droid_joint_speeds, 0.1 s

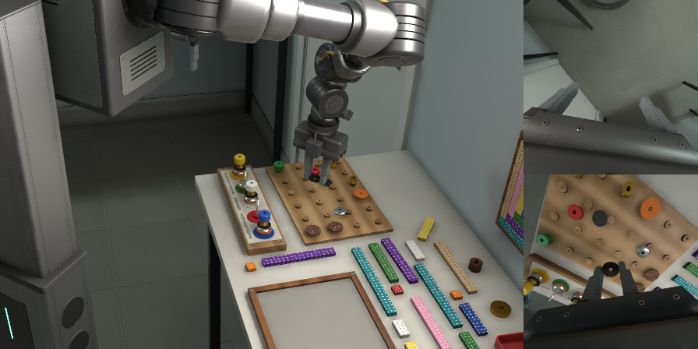R joints 71 43 -114 93 -52 -14 -42, 455 -329 84, 0 4 -100, -1 -100 -4, 28. L joints 38 -6 -6 64 -3 -103 11, 633 172 170, 0 0 -100, 0 100 0, 110. Torso joints 889. Camera -801 -832 1010, 73 37 -57, 48 -88 3

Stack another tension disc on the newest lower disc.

[0.08, -0.26, -0.07, 0.39, -0.03, -0.13, 0.59, 1.00, 0.01, 0.00, 0.00, 0.01, 0.00, -0.02, 0.00, 0.00, -0.007]
